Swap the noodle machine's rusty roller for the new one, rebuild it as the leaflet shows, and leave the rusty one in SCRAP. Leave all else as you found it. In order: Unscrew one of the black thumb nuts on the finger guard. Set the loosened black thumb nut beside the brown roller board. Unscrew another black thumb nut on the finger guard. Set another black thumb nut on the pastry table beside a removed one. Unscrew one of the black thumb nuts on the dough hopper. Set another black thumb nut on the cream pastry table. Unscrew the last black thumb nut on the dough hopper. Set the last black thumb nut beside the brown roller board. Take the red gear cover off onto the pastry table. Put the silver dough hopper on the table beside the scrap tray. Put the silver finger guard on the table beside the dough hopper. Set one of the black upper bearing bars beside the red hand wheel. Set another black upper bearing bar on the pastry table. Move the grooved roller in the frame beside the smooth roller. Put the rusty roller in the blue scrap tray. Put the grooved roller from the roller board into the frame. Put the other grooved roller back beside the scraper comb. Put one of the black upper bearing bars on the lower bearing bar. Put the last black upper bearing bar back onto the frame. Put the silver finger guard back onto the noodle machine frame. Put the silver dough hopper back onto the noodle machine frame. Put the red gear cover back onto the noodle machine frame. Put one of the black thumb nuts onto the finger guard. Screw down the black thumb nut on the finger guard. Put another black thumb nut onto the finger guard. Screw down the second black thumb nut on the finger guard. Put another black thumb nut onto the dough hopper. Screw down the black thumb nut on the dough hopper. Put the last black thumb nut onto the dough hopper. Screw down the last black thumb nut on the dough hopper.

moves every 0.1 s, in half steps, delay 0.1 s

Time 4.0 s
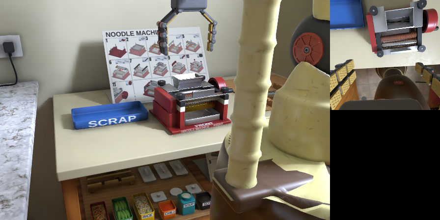C523 R514550474500600501595500532132e557421398

R504496499
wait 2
Re500512500
R501496497e503518495
Re504524492
Re506524492
Re506530492
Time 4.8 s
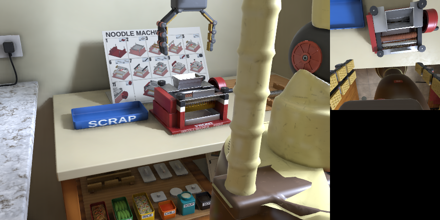C523 R514549474500600501595500532132e558424396

Re507534489
Re507536487
Re507536489
Re505536490
Re506536492
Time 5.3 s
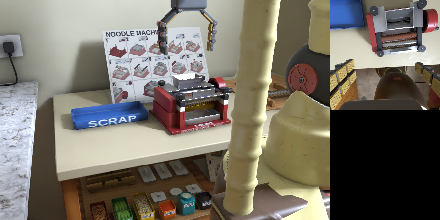C523 R514549474500600501595500532132e560432392

Re504536492
Re504536492
Re504536492
Re505536494
Re503536495
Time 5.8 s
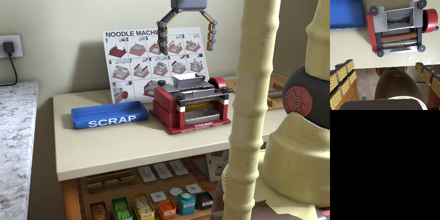C523 R514549474500600501595500532132e562440389

Re503536495
R502498499e503536497
Re501534497
Re501534497
R504498499e502528499
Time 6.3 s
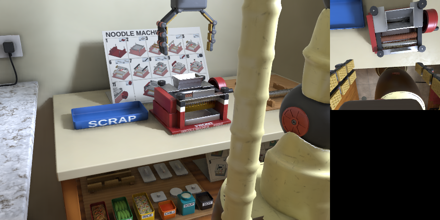C523 R514549474500600501595500532132e564449386

R504500499e500520500
Re499512503
R502498499
hold
hold
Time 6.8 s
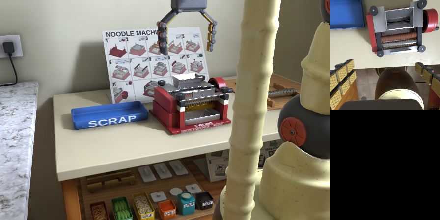C523 R514550474500600501595500532132e565454385

hold
R518508505500516500460
R535518512500536500460
R545524517500564500460
R543522518500588500500
R540522515501602497460
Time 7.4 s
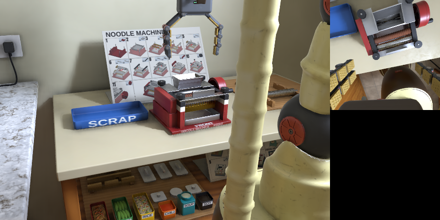C523 R520553476500600500600500501127e565454386

R538522514501604497460
R537520512501606497460
R535520512502606499460
R536520514502606499460
R538522514500606500460
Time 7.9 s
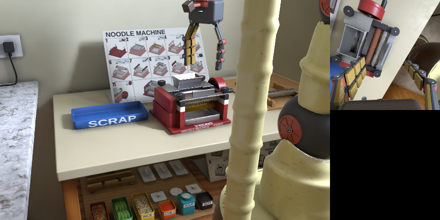C523 R529559480500600501561500421084e564455388

R538522514499608498460
R538522514499608498465
R536520514501606497500
R538520514502606499500
R538522514502604499500
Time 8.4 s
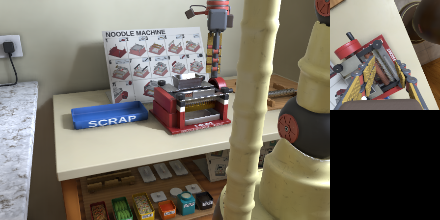C523 R537565484501600499482499402043e564455392

R538526515501598497500
R538528514501572497500
R533526513502546499500
R521516506500522500500
hold
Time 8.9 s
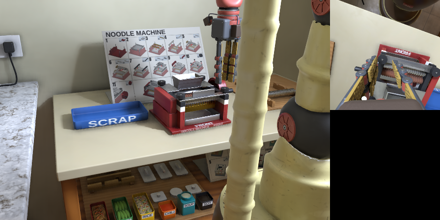C523 R546572487500600500422500438035e565456396

hold
R501498497502498499500
hold
hold
R502508499
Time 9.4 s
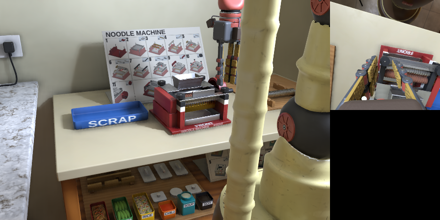C523 R547573488500600500420500440035e565456396

R503522497
R503530497
R503526497
R502514499
hold
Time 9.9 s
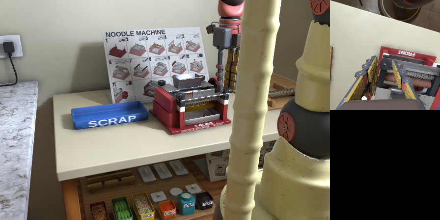C523 R547578488500600499420500440035e564457399

hold
R501496497503500501486
hold
R501496497500500500500
hold
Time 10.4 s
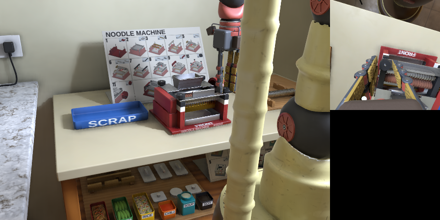C523 R547579487500600501420500440034e564457398

R502498499
hold
hold
hold
R502498499501454502500
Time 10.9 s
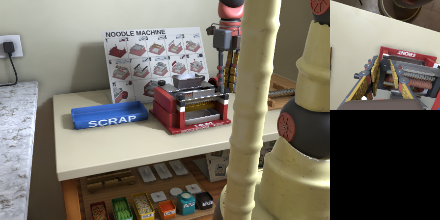C523 R547579487500600500420500440026e564457399

R502498499501408502500
R502498499501382502500
R502498499501380502500
R502498499501380502500
R502498499501380502500
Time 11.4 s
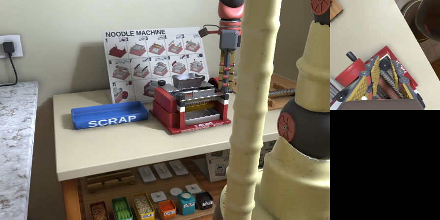C523 R547579487500600500499500400026e564457398

R502498499499380503500
R502498499499380503500
R502498499501380502500
R502498499501380502500
R502498499501378502500
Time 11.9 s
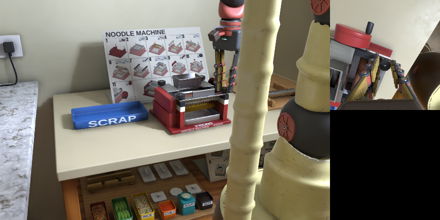C523 R547579487500600500580500439026e564457399

R502498499501380502500
R501498497501380502500
R501498497501380502500
R501498497501380502500
R501498497501380502500
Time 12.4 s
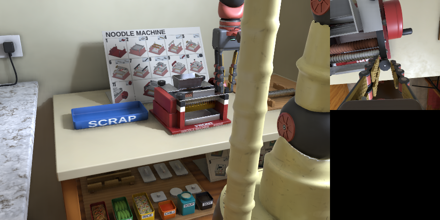C523 R547579488500600500592500538026e564457398

R501498497499380503500
R503498497499380503500
R504498499499380503500
R504498499500380500500
R504498499500380500500
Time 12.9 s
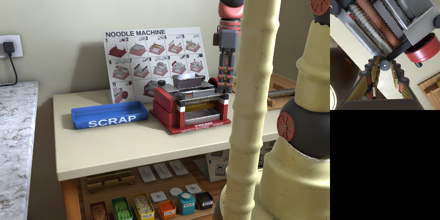C523 R547579487500600500514500599026e564457398

R504498499500380500500
R504498499501380502500
R504498499501378502514
R504498499501380502508
R504498499500388500500
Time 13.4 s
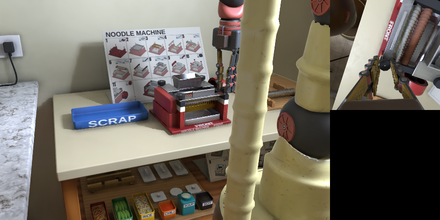C523 R547579487500600500416500554026e564457398

R504498499500426500500
R502498499501476502500
R502496499501540502500
R502496499502588499500
R502496499501614497500
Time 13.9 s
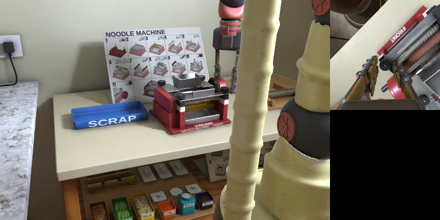C523 R547579487500600500409500542034e564458398

R501498497499620498500
R501498497500622500500
R502498499500620500500
R502496499499620498500
R502496499499620498500
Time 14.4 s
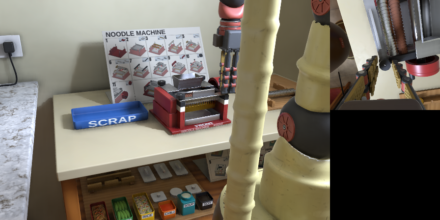C523 R547579487500600500489500599034e564458398

R501498497499620498500
R501498497500620500500
R501496497500620500500
R502496499499620498500
R502498499499620498500
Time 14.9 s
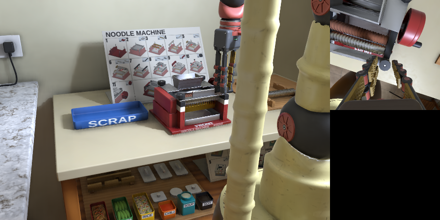C523 R547579487500600500581501559034e564458398

R502498499499620498500
R501498497502620499500
R501496497502620499500
R501496497500620500500
R502496499499620498500
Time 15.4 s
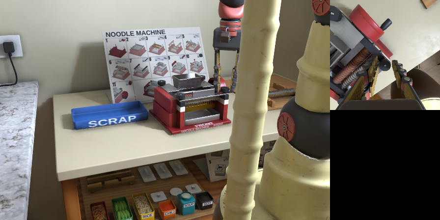C523 R547579487500600500592500461034e564458398

R502498499499620498500
R501498497500620500500
R501498497500620500500
R503496497500620500500
R502498499499620498500
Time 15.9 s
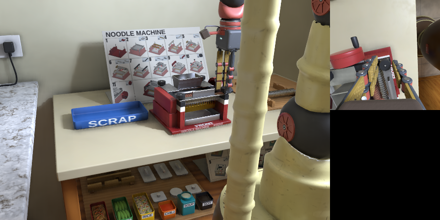C523 R547579488500600500513500401034e564458398

R501498497499620498487
R501498497501620497500
R501496497502612499500
R501496497500574500500
R502496499500530500500
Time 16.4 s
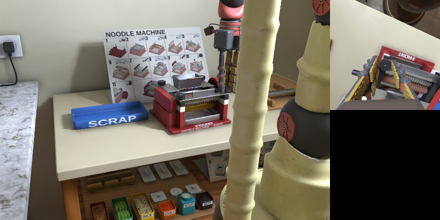C523 R547579487500600500421500438026e564458398

hold
hold
hold
hold
R503496501500454500500
R503496501501408502500
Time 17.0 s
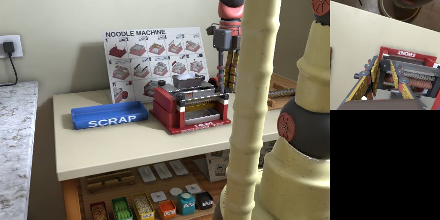C523 R547579487500600500421500439026e564458398

R503496501501380502500
R503496501501378502500
R502496499501378502500
R502496499501378502500
R502496499499376503500
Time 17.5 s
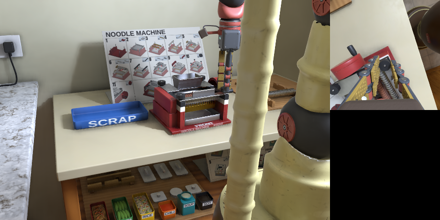C523 R547579487501600500519500402026e564458398

R502496499499378503500
R502496499499380503500
R500496500501380502500
R502496499501380502500
R501496497501380502500
